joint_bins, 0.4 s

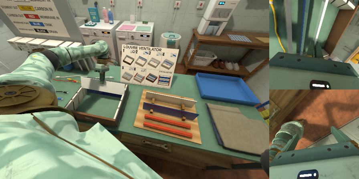R joints 70 -5 84 122 60 136 16, 258 -511 163, 0 0 -100, 0 -100 0, 110. L joints 67 71 -72 75 145 -132 -13, 364 499 133, -46 -20 -87, -79 -36 50, 5. Torso joints 353. Base. Head 37 49. Camera 124 47 586, 53 39 -75, 60 -80 0

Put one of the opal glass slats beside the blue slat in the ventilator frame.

128 128 128 128 128 128 128 255 126 128 128 127 128 131 126 0 128 128 128 128 128 128
